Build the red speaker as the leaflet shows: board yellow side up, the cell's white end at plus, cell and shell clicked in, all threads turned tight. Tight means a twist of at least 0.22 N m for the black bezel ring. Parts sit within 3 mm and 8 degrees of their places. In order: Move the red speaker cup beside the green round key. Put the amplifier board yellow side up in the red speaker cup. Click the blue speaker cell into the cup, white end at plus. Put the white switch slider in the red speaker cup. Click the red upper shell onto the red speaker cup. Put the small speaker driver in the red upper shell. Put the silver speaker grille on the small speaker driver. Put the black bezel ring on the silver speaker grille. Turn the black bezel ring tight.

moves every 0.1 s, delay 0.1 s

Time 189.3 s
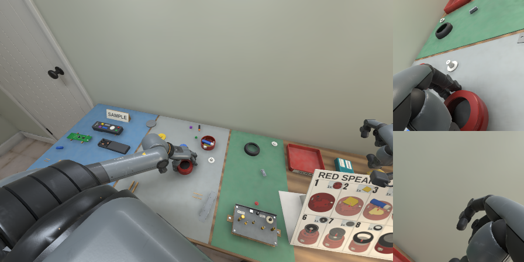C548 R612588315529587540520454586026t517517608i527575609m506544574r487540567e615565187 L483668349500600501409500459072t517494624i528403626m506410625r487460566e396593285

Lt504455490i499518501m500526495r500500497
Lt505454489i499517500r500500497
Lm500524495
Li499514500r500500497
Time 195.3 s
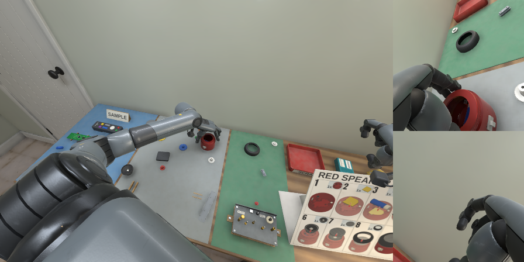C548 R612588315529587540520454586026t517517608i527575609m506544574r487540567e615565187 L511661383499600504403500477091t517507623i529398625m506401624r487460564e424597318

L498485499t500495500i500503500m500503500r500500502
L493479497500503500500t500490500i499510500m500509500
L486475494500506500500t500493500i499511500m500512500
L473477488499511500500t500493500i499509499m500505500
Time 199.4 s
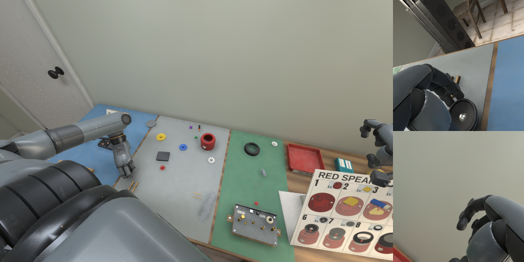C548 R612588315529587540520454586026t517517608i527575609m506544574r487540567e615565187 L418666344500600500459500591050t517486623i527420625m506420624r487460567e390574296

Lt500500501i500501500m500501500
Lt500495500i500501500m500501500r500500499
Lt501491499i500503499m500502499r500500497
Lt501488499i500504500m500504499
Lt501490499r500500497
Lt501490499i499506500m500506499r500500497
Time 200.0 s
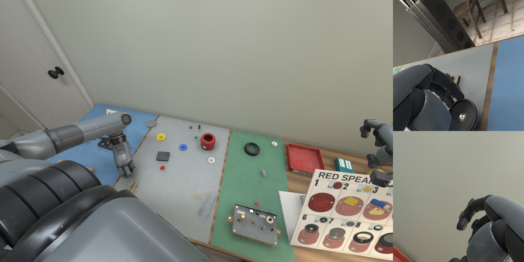C548 R612588315529587540520454586026t517517608i527575609m506544574r487540567e615565187 L418666344500600500459500591047t517484624i526421625m506421624r487460564e390574296

Li499507499r500500497
Lr500500497
hold
L501496500r500500497
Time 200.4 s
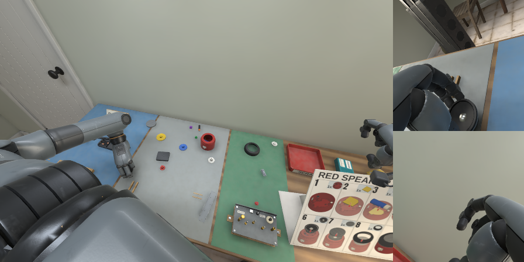C548 R612588315529587540520454586026t517517608i527575609m506544574r487540567e615565187 L418666344500600500459500591046t517485624i526422625m506422624r487460561e390574296

L501489500
L505480502500499500500
L511472505500497500500r500499498
L521467508499495500500
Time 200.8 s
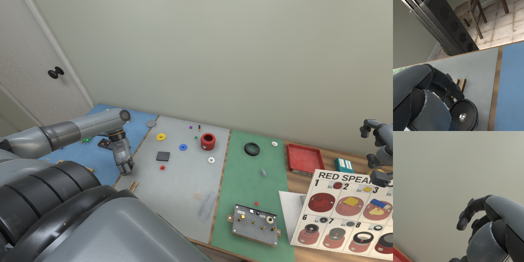C548 R612588315529587540520454586026t517517608i527575609m506544574r487540567e615565187 L420659345500600500457500591046t517485624i526422625m506422624r487460559e389572295

L530464512499493500500e501488509
L539467516500490500500r500498499e504492513
L544475519500489500500
L549485521500488499500
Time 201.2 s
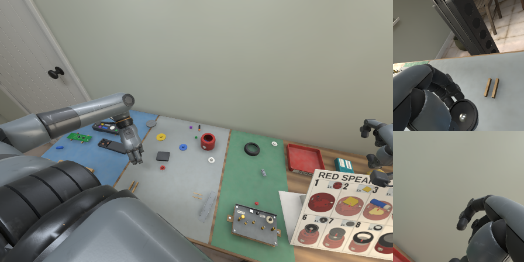C548 R612588315529587540520454586026t517517608i527575609m506544574r487540567e615565187 L434645351500600500447500585046t517485624i526422625m506422624r487458557e390567298

L552493522500487499500
L554498523500486500500
L555500523500486500500
L556500523501486499500
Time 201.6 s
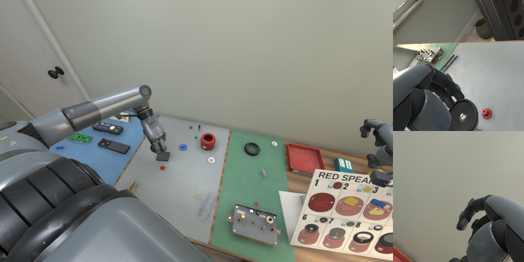C548 R612588315529587540520454586026t517517608i527575609m506544574r487540567e615565187 L456642360500600499431500573046t517485624i526422625m506422624r486457556e396573307

L555500523501486499500
L555500523501486500500
L555500523501486500500
L555501523501486499500
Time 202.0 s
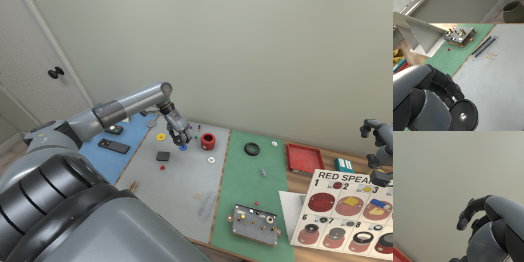C548 R612588315529587540520454586026t517517608i527575609m506544574r487540567e615565187 L480642370500600500418500557046t517485624i526422625m506422624r486457556e408581317

L555501523501486499500e534511519
L552503521501487499500
L547508519501488500500
L536512515501491500500
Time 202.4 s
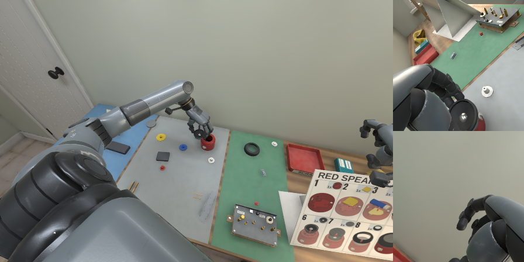C548 R612588315529587540520454586026t517517608i527575609m506544574r487540567e615565187 L503643379500600499408501539046t517485624i526422625m506422624r486457556e423587325

L523513510501494499500
L512511505501496499500
Lt500489498
hold
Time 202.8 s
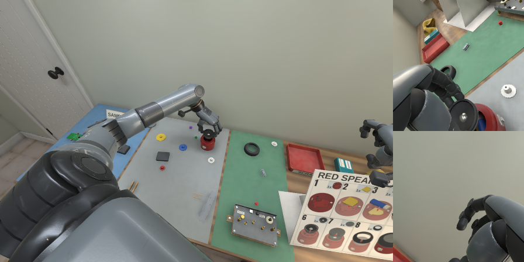C548 R612588315529587540520454586026t517517608i527575609m506544574r487540567e615565187 L512648382501600500405501532046t517485624i526422625m506422624r486457556e432590327

hold
hold
L500505500499500500500
L499509500
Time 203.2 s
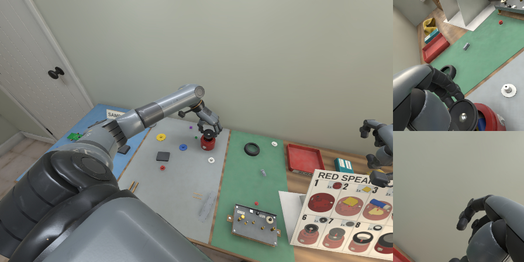C548 R612588315529587540520454586026t517517608i527575609m506544574r487540567e615565187 L512648383501600500405501531046t516485623i526422625m506422624r486457556e432590327

L499510500499500501500
L499509500
L500510500
L501510500
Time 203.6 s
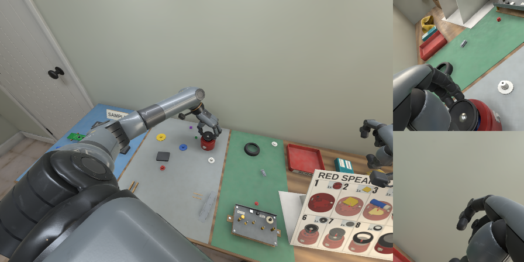C548 R612588315529587540520454586026t517517608i527575609m506544574r487540567e615565187 L512653383500600499405500531046t516485623i526422625m506422624r486457556e434592327

L500508500
L500505500
hold
hold
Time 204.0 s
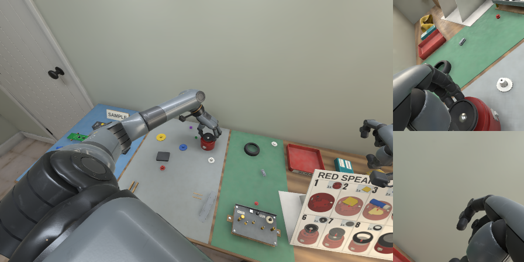C548 R612588315529587540520453586026t517517608i527575609m506544574r487540567e615565187 L512655383500600499405501531046t516485623i526422624m506422624r486457556e435593327

hold
Lt502492500i500504500m500503500
L499503500t501497500i500501500m500501500
Lt500501500i500499500m500499500
Lt499501500i500498500m500498500
